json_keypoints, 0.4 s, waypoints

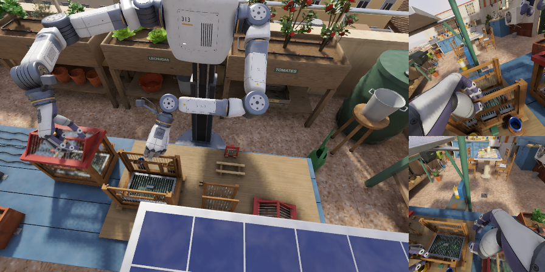R 628 -317 369, -3 56 -83, 98 -15 -14, 29, tips 15 25 125, 24 69 126, 6 69 125, -10 40 66, -21 39 59. L 561 -125 224, 18 -31 -93, -98 -8 -17, 3, tips 15 -36 124, 24 -53 125, 6 -53 126, -10 -43 56, -22 -42 51. Base. Camera 939 132 923, -59 -6 -81, -14 99 3
{"right": {"points": [632.3, -383.9, 468.4, 604.5, -313.2, 372.3, 652.1, -320.4, 365.6], "thumb": [15.1, 25.2, 124.6], "index": [23.6, 68.6, 125.7], "middle": [6.3, 68.9, 125.2], "ring": [-9.7, 40.4, 65.8], "little": [-21.1, 39.4, 59.2]}, "left": {"points": [539.2, -87.4, 335.5, 550.1, -126.1, 221.9, 572.4, -124.2, 225.6], "thumb": [14.7, -35.7, 123.8], "index": [23.8, -53.4, 125.1], "middle": [6.4, -53.3, 125.6], "ring": [-10.4, -42.6, 55.7], "little": [-22.1, -42.0, 51.0]}, "base": [0.0, 0.0, 0.000]}

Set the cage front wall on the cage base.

{"right": {"points": [632.2, -383.9, 468.4, 604.3, -313.3, 372.3, 652.0, -320.5, 365.5], "thumb": [15.3, 25.0, 124.6], "index": [24.0, 68.1, 125.0], "middle": [6.3, 69.3, 125.1], "ring": [-9.7, 40.4, 65.6], "little": [-20.9, 39.5, 59.1]}, "left": {"points": [539.0, -87.4, 333.1, 537.5, -127.2, 217.3, 585.0, -123.1, 225.4], "thumb": [14.5, -24.3, 123.9], "index": [23.6, -67.4, 125.1], "middle": [6.4, -68.4, 125.5], "ring": [-10.4, -42.1, 59.2], "little": [-21.6, -40.5, 54.0]}, "base": [0.0, 0.2, 0.000]}
